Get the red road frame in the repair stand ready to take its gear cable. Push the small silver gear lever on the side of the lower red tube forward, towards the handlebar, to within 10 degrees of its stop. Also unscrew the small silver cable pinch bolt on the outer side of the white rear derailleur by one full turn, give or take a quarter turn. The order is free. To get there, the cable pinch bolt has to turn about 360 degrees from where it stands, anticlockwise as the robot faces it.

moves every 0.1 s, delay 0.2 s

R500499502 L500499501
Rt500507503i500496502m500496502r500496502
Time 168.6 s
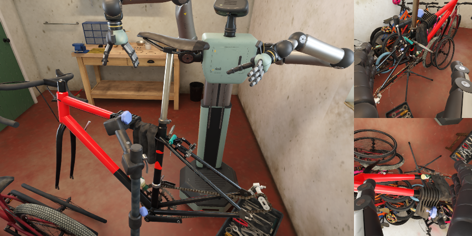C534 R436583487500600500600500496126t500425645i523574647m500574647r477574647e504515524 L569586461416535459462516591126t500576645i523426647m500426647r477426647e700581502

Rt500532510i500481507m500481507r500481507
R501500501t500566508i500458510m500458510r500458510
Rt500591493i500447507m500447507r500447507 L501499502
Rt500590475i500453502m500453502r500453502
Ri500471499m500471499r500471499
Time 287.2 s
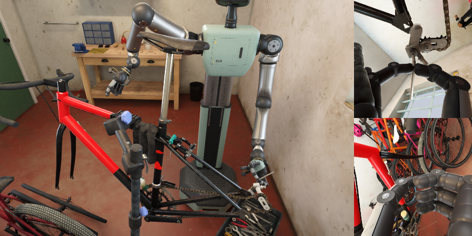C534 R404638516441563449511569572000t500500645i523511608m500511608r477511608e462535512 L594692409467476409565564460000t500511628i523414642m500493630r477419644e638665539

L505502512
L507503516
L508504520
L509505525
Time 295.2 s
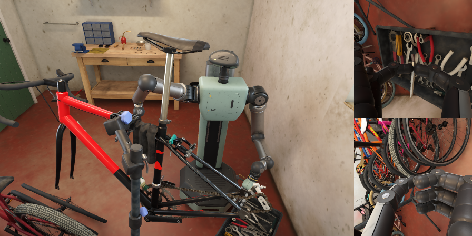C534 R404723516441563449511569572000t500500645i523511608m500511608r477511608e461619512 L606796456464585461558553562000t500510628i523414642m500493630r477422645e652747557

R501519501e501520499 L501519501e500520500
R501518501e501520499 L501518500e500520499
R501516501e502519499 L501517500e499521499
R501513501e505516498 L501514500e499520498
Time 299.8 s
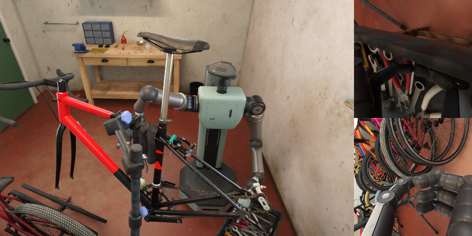C534 R404738516441563449511569572000t500500645i523511608m500511608r477511608e462636511 L606834454466585459555553565000t500510628i523414642m500494630r477422645e653765558

L502502503t500497498m500506497
L502502503500500501500m500505498
L503503503
L503504503t500498499i500499499m500504498r500498499
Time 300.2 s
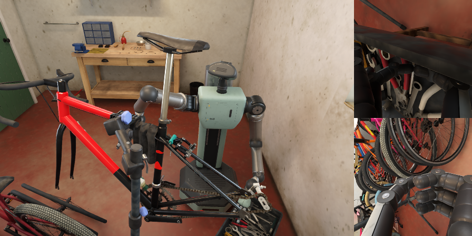C534 R404738516441563449511569572000t500500645i523511608m500511608r477511608e462636511 L607835454466585459554553565000t500510628i523414642m500494630r477423645e653765559

L503505503i500498499r500497499
L503506503r500496498
L503507504i500499499r500496498
Li500496497r500496498
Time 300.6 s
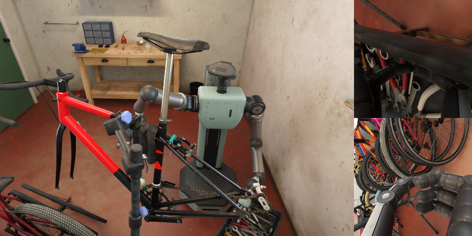C534 R404739517441563449511569572000t500500645i523511608m500511608r477511608e462636511 L607835455465584459554554565000t500509628i523412641m500493631r477420644e653765559

L503507503t500501500m500505498
Lr500497499
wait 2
L501500500
Li500495497r500499499
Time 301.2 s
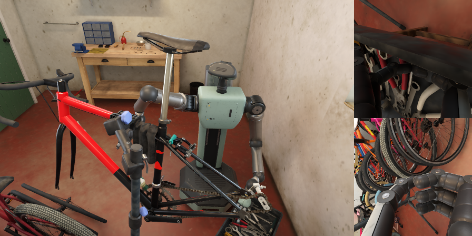C534 R404739516441563449511569572000t500500645i523511608m500511608r477511608e462636511 L607836455466585459554553565000t500508628i523411640m500492631r477415642e653765559

hold
hold
L500499500500500500500
hold
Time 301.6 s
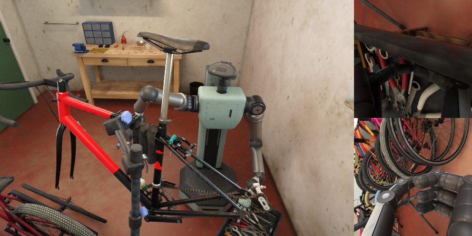C534 R404738516441563449511569572000t500500645i523511608m500511608r477511608e462636511 L607835455466585460554553566000t500509628i523408638m500493630r477414641e653765559

Li500501500
L501500501
Lt500498499i500502501
Lt500499499i500500501m500502499
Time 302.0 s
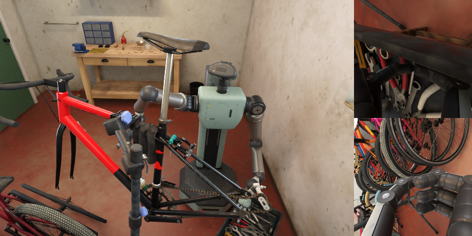C534 R404738516441563449511569572000t500500645i523511608m500511608r477511608e462636511 L607835455466585460554553566000t500510628i523407637m500494630r477414641e653765559

Lt500501500i500499500m500501500
Lm500499500
hold
Lt500502500m500498500
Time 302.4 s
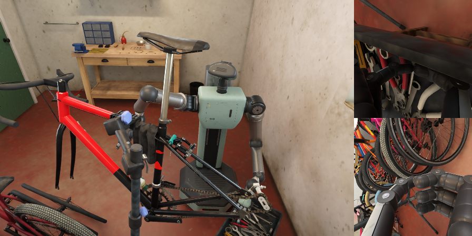C534 R404738516441563449511569572000t500500645i523511608m500511608r477511608e462636511 L607835455466585460554553566000t500510628i523407637m500494631r477414641e653765559

Lt500503500
Lt500506501m500496500
Lt500506501
Lt500506501m500498500
Lt500506501
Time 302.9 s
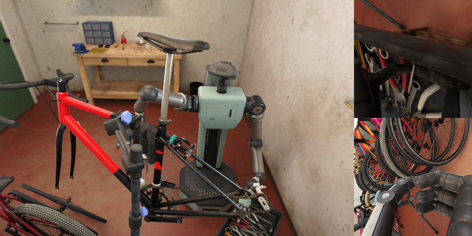C534 R404738516441563449511569572000t500500645i523511608m500511608r477511608e462636511 L607835455466585460554553566002t500511628i523407638m500491631r477414641e653765559

hold
Lt500505502
Lt500505502
hold
Lt500505503
hold
L502500503
L504497506t500504503
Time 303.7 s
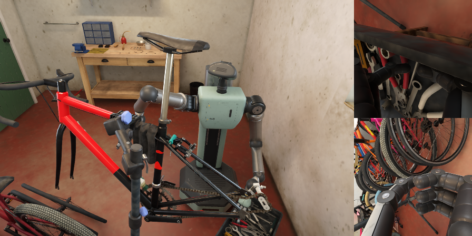C534 R404739516441563449511569572000t500500645i523511608m500511608r477511608e462636511 L607835455466585460554553566008t500515627i523407638m500489631r477414641e653765559

L506489506
L508477502
L509474498t500497500i500496497m500498500r500493496
L509478497t500496499r500489492
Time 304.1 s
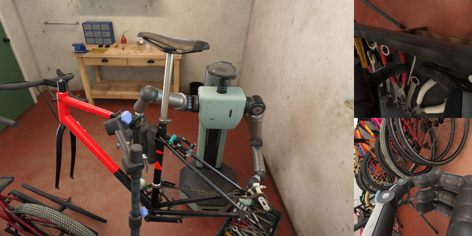C534 R404738516441563449511569572000t500500645i523511608m500511608r477511608e462636511 L609831456466585460554553566011t500519630i523407638m500489631r477414641e654765561

L506487497i500496496r500488491
Li500496496r500491493
Li500496497r500494495
hold
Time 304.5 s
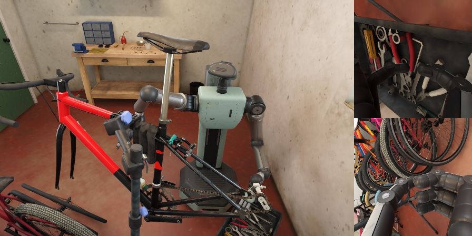C534 R404738516441563449511569572000t500500645i523511608m500511608r477511608e462636511 L612824455466585459554553566010t500516630i523405635m500487631r477403633e655764560

Lr500498498
L503503499i500496497
L507509495i500496496
L510514492i500496496
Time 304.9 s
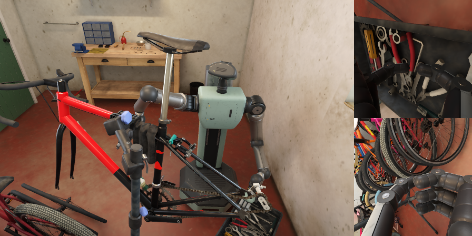C534 R404738516441563449511569572000t500500645i523511608m500511608r477511608e462636511 L612824455466585460554553566010t500515629i523402633m500487631r477398630e655764560

L510515492
L508511494
hold
hold
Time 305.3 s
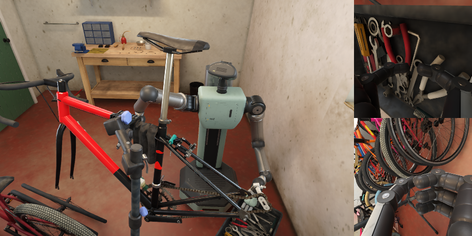C534 R404738516441563449511569572000t500500645i523511608m500511608r477511608e462636511 L616830452466585460554553566010t500515629i523398629m500487631r477398629e656764557

hold
hold
L501501500
L501502500
L500502500
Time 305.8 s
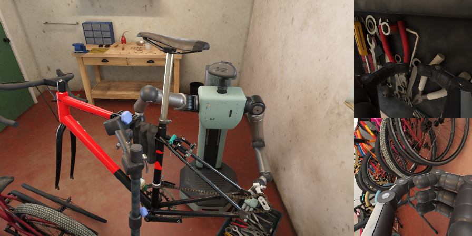C534 R404738516441563449511569572000t500500645i523511608m500511608r477511608e462636511 L616830451466585460554553566010t500515629i523397629m500487631r477398629e657764556

L500502501
L500502501
L501502501
L501502500t500499500
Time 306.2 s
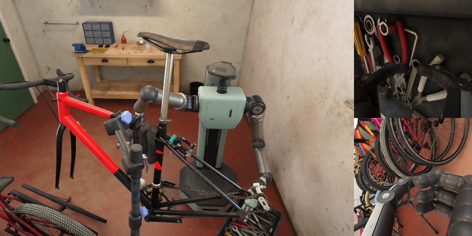C534 R404738516441563449511569572000t500500645i523511608m500511608r477511608e462636511 L616832451466585460554553566010t500515629i523397629m500487631r477398629e657764556

L501502500
L500502500
L500502501
L500499500
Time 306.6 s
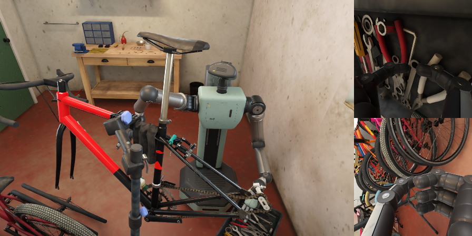C534 R404738516441563449511569572000t500500645i523511608m500511608r477511608e462636511 L616832451466585460554553566008t500514629i523397629m500487631r477398629e657764556

L500499500
Lt500502501
hold
hold
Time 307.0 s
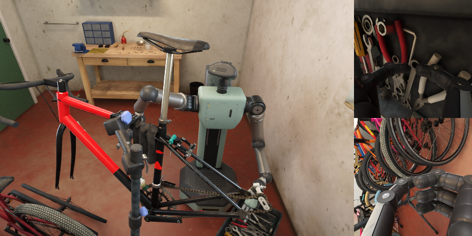C534 R404739516441563449511569572000t500500645i523511608m500511608r477511608e462636511 L616832451466585460554553566008t500513629i523397629m500487631r477398629e657764556

hold
hold
L500501501
L499501501
L498501502
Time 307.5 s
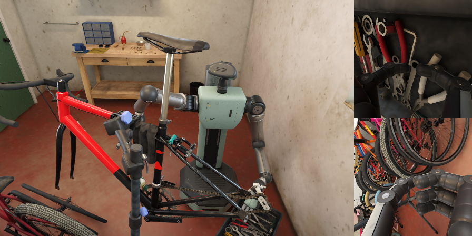C534 R404738516441563449511569572000t500500645i523511608m500511608r477511608e462636511 L616832451466585460554553566009t500514629i523397629m500487631r477398629e657764556

L495500503t500502501
L494500503
L493501503
L492501504
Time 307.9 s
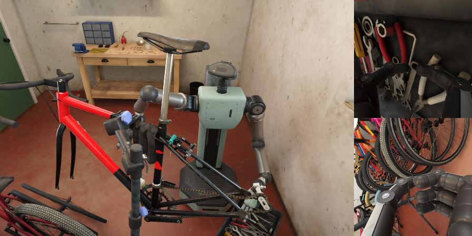C534 R404738516441563449511569572000t500500645i523511608m500511608r477511608e462636511 L615832452466585460554553566009t500514629i523397629m500487631r477398629e656764557

L492501504
L492501504
L493501503
L495500502
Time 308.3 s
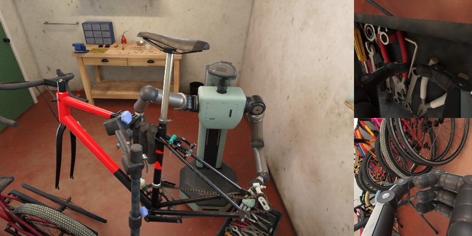C534 R404738516441563449511569572000t500500645i523511608m500511608r477511608e462636511 L612832453466585460554553566009t500514629i523397629m500487631r477398629e655764557

L497497502
L499494501
L502488499
L504481498t500499500
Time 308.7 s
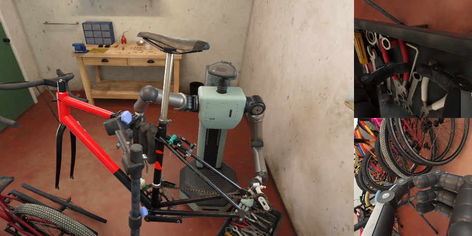C534 R404739516441563449511569572000t500500645i523511608m500511608r477511608e462636511 L610832454466585460554552566009t500515629i523397629m500487631r477398629e655764558

L506475495
L508472494
L510473493
L509478494500501500500
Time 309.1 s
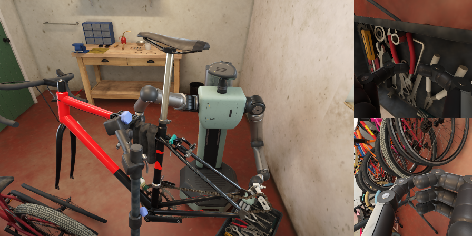C534 R404738516441563449511569572000t500500645i523511608m500511608r477511608e462636511 L612825453466585460554553566009t500515629i523397629m500487631r477398629e655764558

L507485495
L505491497
L503496499
hold
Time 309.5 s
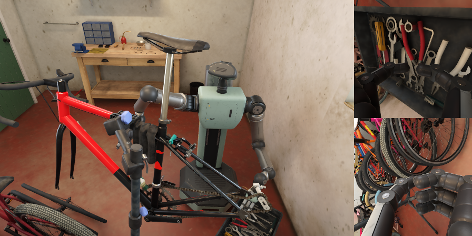C534 R404738516441563449511569572000t500500645i523511608m500511608r477511608e462636511 L615815450466585459554553565009t500514629i523397629m500487631r477398629e656764554

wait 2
Lt500502502i500501501m500498502r500501501
Lt500515512i500508506m500485511r500508506
Lt500534518i500518513m500463518r500518513
Lt500549515i500524515m500450514r500524515
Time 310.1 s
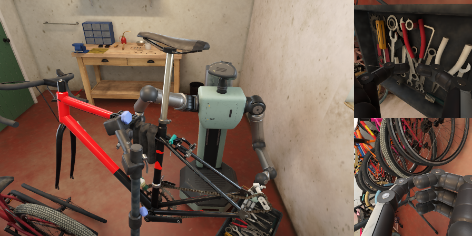C534 R404738516441563449511569572000t500500645i523511608m500511608r477511608e462636511 L616814450466585460554553565010t500515630i523398629m500487631r477398629e656764553

Lt500545506i500521512m500456504r500521512
Lr500513506
Lt500517496m500488497
hold
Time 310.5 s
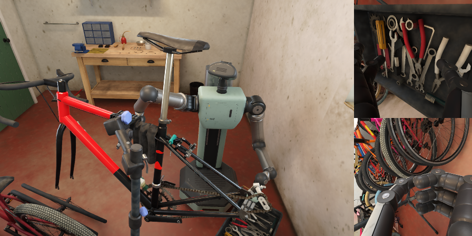C534 R404738516441563449511569572000t500500645i523511608m500511608r477511608e462636511 L616815450466585460554553565103t500558649i523420644m500438650r477420644e656764553

Lt500505498i500501500m500498499
L496493501497502500500t500499499i500504500m500503500r500504500
L490484501491507500500t500495499i500507500m500507500r500507500
L485477501487511500500t500491500i500509500m500509500r500509500
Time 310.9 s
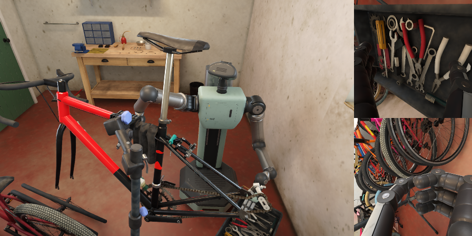C534 R404738516441563449511569572000t500500645i523511608m500511608r477511608e462636511 L616814450466585460554553565126t500574646i523426647m500426647r477426647e656764553

L483475502486512499500t500490500i500510500m500510500r500510500
L484475501486511499500t500491500i500510500m500510500r500510500
L484476501486511499500t500493500i500510500m500510500r500510500e501500513
L483475501485511498500t500494500i500511500m500511500r500511500
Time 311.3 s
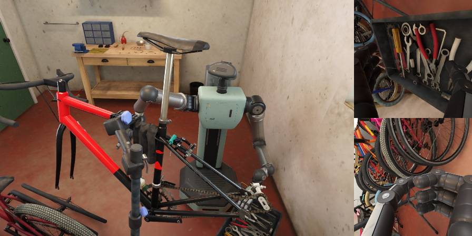C534 R404738516441563449511569572000t500500645i523511608m500511608r477511608e462636512 L610806450460578451563562548111t500566646i523437647m500437647r477437647e659763557

L483475501485510498500t500494500i500511500m500511500r500511500
L484475501485510498500t500493499i500509500m500510500r500504500
L485477501485510498500t500492499i500504500m500504500r500504500
L485477501486509498500t500492499i500503500m500503500r500504500
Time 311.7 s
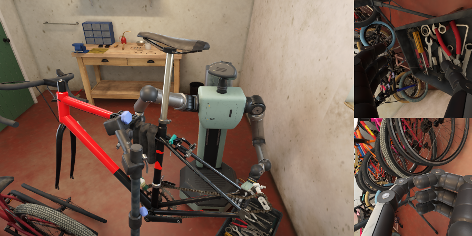C534 R404738516441563449511569572000t500500645i523511608m500511608r477511608e462636511 L602795450454568443570567523090t500558646i523450647m500450647r477450647e659763562

L485477501486509497500t500502500i500501500m500501500r500501500
L485477501485508497500t500499501i500504500m500504500r500503500
L485478501485508497500t500499500i500501500m500501500r500502500
L484477501485508497500t500494500
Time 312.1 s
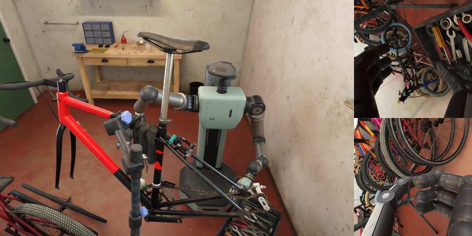C534 R404738516441563449511569572000t500500645i523511608m500511608r477511608e462636511 L595785450447557437575566498078t500551645i523455647m500455647r477454647e660763565

L485477501485508496500t500496500i500501500m500501500
L485477501485508496500t500495500i500502500m500502500r500502500
L485477501485507496500t500498500i500500499m500499500r500500499
L485476501485507496500t500498500i500501500m500500499r500501500
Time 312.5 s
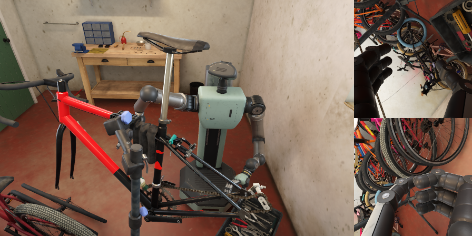C534 R404738516441563449511569572000t500500645i523511608m500511608r477511608e462636511 L588775450442545432577559474074t500549645i523456647m500456647r477456647e660763566

L485477501485507496500i500499500m500499500r500499500e494502499
L485477501485506496500i500499500m500499500
L485477501485506496500
L485477501484506495500
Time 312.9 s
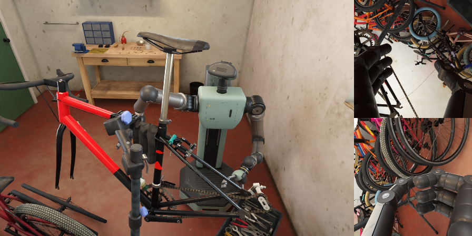C534 R404738516441563449511569572000t500500645i523511608m500511608r477511608e462636511 L581765450437534430576546454072t500546645i523457647m500457647r477456647e659763566

L485477500484505495500
L484477500484505495500
L484477501484505496500
L485477501485505496500
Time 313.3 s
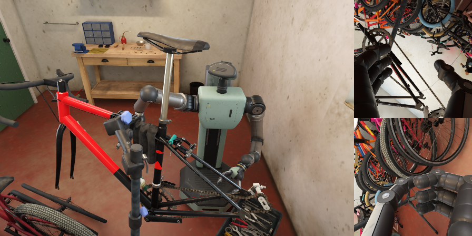C534 R404738516441563449511569572000t500500645i523511608m500511608r477511608e462636511 L574755450433522429574528439072t500546645i523456647m500456647r477456647e657764565

L485477501484505495500
L485477501484504495500
L485477501484503495500
L485476501484503495500
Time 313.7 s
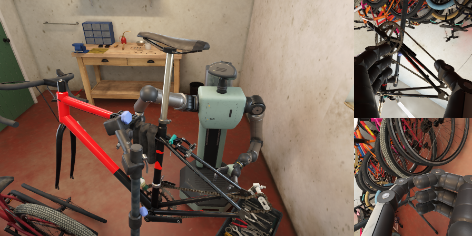C534 R404738516441563449511569572000t500500645i523511608m500511608r477511608e462636511 L566745450429511431570507429072t500546645i523456647m500456647r477456647e655764561

L485477501484504495500
L485477500484503495500
L485477500484502495500
L485477501484502496500
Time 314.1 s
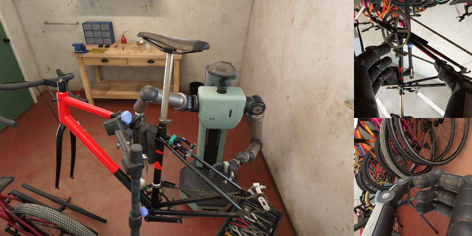C534 R404739516441563449511569572000t500500645i523511608m500511608r477511608e462636511 L559735450425500433566484426072t500546645i523456647m500456647r477456647e653765556

L485477501484502495500e490501486
L485477501483502495500
L485477501484502496500
L485477500484501496500
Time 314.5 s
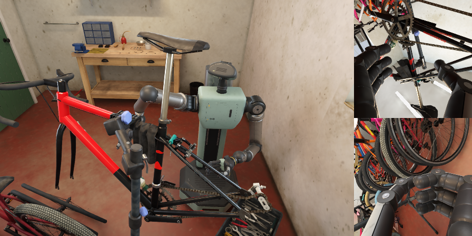C534 R404739516441563449511569572000t500500645i523511608m500511608r477511608e462636511 L552725450423490437561461431072t500546645i523456647m500456647r477456647e649765550

L485477500483501495500
L485477501483501495500
L485476501484500496500
L485476501484500496500
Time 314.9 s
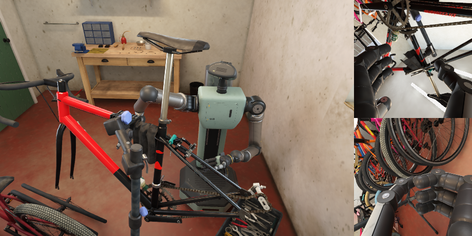C534 R404739516441563449511569572000t500500645i523511608m500511608r477511608e462636511 L545715450421481442556441442072t500546645i523456647m500456647r477456647e646765542

L485477501483500495500
L485477501483500496500
L485476501484499497500
L485477500484499496500
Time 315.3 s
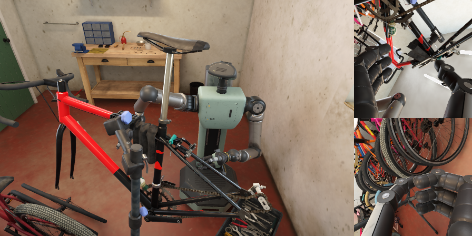C534 R404739516441563449511569572000t500500645i523511608m500511608r477511608e462636511 L538705450419473449551425459072t500546645i523456647m500456647r477456647e643763534

L485477501483499496500e488492480
L485477501484499496500
L485476501484499497500
L485476500483498497500
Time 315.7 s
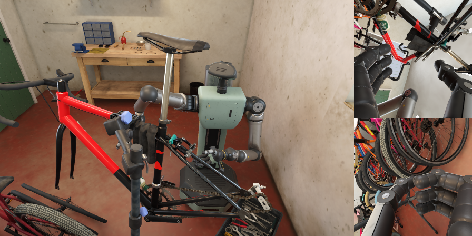C534 R404738516441563449511569572000t500500645i523511608m500511608r477511608e462635512 L530695450417465455547414480072t500546645i523456647m500456647r477456647e638760525

L485477501483498497500
L485477501483498497500
L485476500484497497500
L485476501484497497500
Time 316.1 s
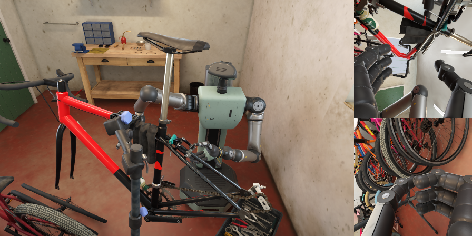C534 R404739516441563449511569572000t500500645i523511608m500511608r477511608e462635512 L523685450417459463543410503072t500546645i523456647m500456647r477456647e634756516

L485476501483497497500
L488481501486498498500
L493488501491499499500
L498494501496499500500
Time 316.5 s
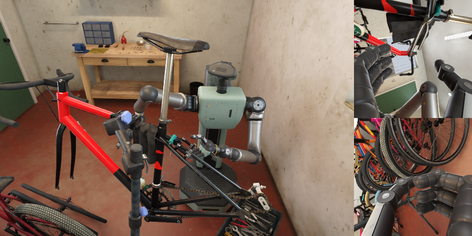C534 R404739516441563449511569572000t500500645i523511608m500511608r477511608e462635512 L516675449416455470538412527072t500546645i523456647m500456647r477456647e630749506

hold
hold
hold
hold
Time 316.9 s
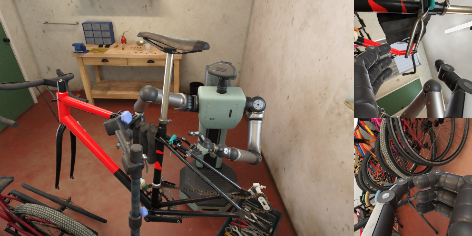C534 R404738516441563449511569572000t500500645i523511608m500511608r477511608e462635512 L514672450416453473537414535072t500546645i523456647m500456647r477456647e628747503

hold
L502499501
hold
L502499501
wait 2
L491493501
L480486500e478491492
L469479498e468485488
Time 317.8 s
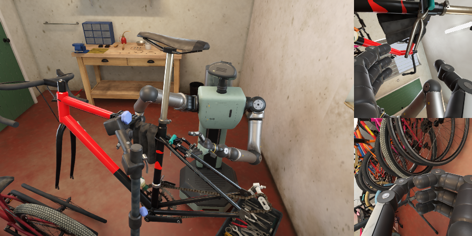C534 R404738516441563449511569572000t500500645i523511608m500511608r477511608e462635512 L514672449416453473537414535072t500546645i523456647m500456647r477456647e629747503

L463476496e469477482
L465477494e479469476
L471481493e487468476
L480485494e489476483
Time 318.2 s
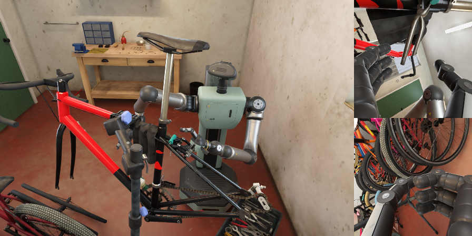C534 R404739516441563449511569572000t500500645i523511608m500511608r477511608e462635512 L502664448416453473537414535072t500546645i523456647m500456647r477456647e617741498

L485489497e491482488
L493494499
L499497500
hold
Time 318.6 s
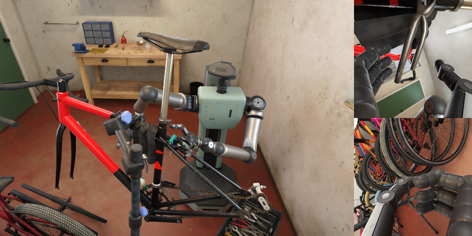C534 R404739516441563449511569572000t500500645i523511608m500511608r477511608e462635512 L491658445416453473537414535072t500546645i523456647m500456647r477456647e613730490

hold
hold
L502497503
L503495505
L503495505
